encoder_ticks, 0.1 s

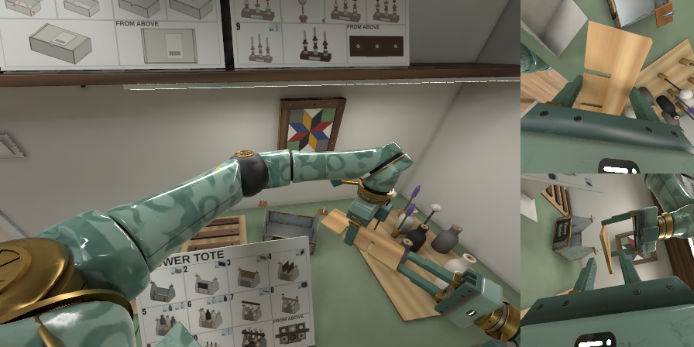R joints 71 47 -99 85 5 51 -56, 507 -97 1046, 21 98 1, 1 -1 100, 41. L joints 87 8 -81 67 -138 116 -82, 533 24 1054, -1 -1 -100, 98 -21 -1, 83. Torso joints 403. Base. Head 35 34. Camera 118 51 1458, 68 48 -56, 57 -82 0
2852,2584,917,3013,2110,2625,1416,41,3034,2134,1128,2806,477,3365,1111,83,403,0,0,2048,2447,2435

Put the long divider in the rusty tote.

2848,2556,926,3011,2124,2593,1426,41,3034,2134,1128,2807,478,3365,1111,73,403,0,0,2048,2445,2435
